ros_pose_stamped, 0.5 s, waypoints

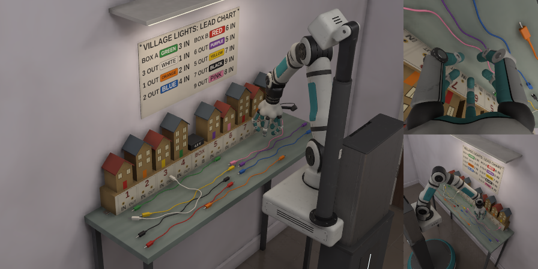R 506 -271 946, 16 -6 -99, 17 99 -3, 51, tips 0 -34 147, 32 -10 147, 20 27 146, -20 27 147, -32 -10 147. Base. Camera -800 1597 2229, 58 -64 -50, -74 -67 1
pose: {position: {x: 0.5062, y: -0.2713, z: 0.9457}, orientation: {x: 0.082, y: 0.993, z: -0.021, w: 0.082}}
gripper: {position: 0.0508}
thumb: {thumb_x: 0.0000, thumb_y: -0.0335, thumb_z: 0.1466}
index: {index_x: 0.0316, index_y: -0.0104, index_z: 0.1466}
middle: {middle_x: 0.0199, middle_y: 0.0271, middle_z: 0.1464}
ring: {ring_x: -0.0196, ring_y: 0.0267, ring_z: 0.1468}
little: {little_x: -0.0316, little_y: -0.0102, little_z: 0.1466}
base: {forward: 0.0000, left: 0.0000, turn_left: 0.000}

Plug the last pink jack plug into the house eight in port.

pose: {position: {x: 0.5112, y: -0.0805, z: 0.9204}, orientation: {x: 0.011, y: 0.998, z: -0.062, w: -0.001}}
gripper: {position: 0.0515}
thumb: {thumb_x: 0.0000, thumb_y: -0.0336, thumb_z: 0.1466}
index: {index_x: 0.0315, index_y: -0.0103, index_z: 0.1467}
middle: {middle_x: 0.0199, middle_y: 0.0266, middle_z: 0.1464}
ring: {ring_x: -0.0202, ring_y: 0.0268, ring_z: 0.1469}
little: {little_x: -0.0314, little_y: -0.0103, little_z: 0.1467}
